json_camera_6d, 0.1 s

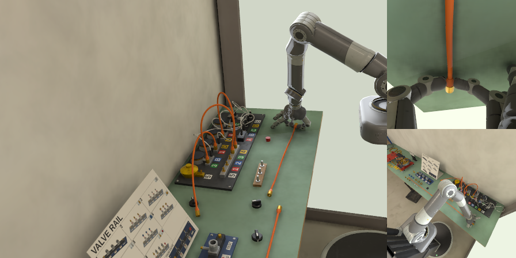R 547 -11 2086, 19 61 77, -90 -20 38, 11, tips 0 -21 158, 30 113 166, 0 13 160, -30 116 165. Base. Camera 1019, -12 -88 -46
{"arm": {"position": [0.547, -0.011, 2.086], "rotation": [-0.383, 0.767, -0.514, -0.903, -0.196, 0.382], "gripper": 0.011, "thumb": [0.000, -0.021, 0.158], "index": [0.030, 0.113, 0.166], "middle": [0.000, 0.013, 0.160], "ring": [-0.030, 0.116, 0.165]}, "base": [0.000, 0.000, 0.000]}

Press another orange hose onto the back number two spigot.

{"arm": {"position": [0.547, -0.016, 2.084], "rotation": [-0.358, 0.848, -0.390, -0.903, -0.209, 0.374], "gripper": 0.000, "thumb": [0.000, -0.018, 0.157], "index": [0.030, 0.107, 0.170], "middle": [0.000, 0.010, 0.158], "ring": [-0.030, 0.111, 0.168]}, "base": [0.000, 0.000, 0.000]}
